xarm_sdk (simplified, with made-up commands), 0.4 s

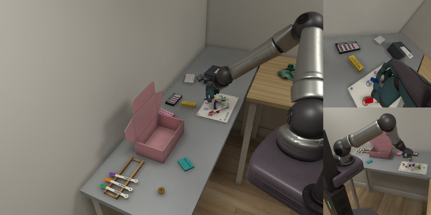R 571 -207 74, 10 12 -99, 74 -68 -1, 3, tips 18 33 107, 19 57 108, 7 45 63, -10 43 56, -22 42 51. Base. Camera -85 689 840, 60 -53 -59, -69 -72 -5
arm.set_servo_cartesian([570.6, -206.9, 73.5, -179.7, -8.7, 47.4])
arm.set_gripper_position(26)
arm.move_thumb(17.7, 33.3, 106.8)
arm.move_index(18.6, 57.4, 108.4)
arm.move_middle(6.8, 45.1, 62.5)
arm.move_ring(-9.6, 42.8, 55.7)
arm.move_little(-22.1, 41.9, 50.5)
base.move(0.0, 0.0, 0.0)

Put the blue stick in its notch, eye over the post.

arm.set_servo_cartesian([573.4, -223.5, 47.7, -180.0, -8.9, 47.9])
arm.set_gripper_position(0)
arm.move_thumb(18.5, 38.8, 104.5)
arm.move_index(19.5, 52.4, 105.9)
arm.move_middle(6.8, 45.2, 62.5)
arm.move_ring(-9.7, 43.0, 55.7)
arm.move_little(-21.7, 41.9, 50.5)
base.move(0.1, 0.0, 0.0)
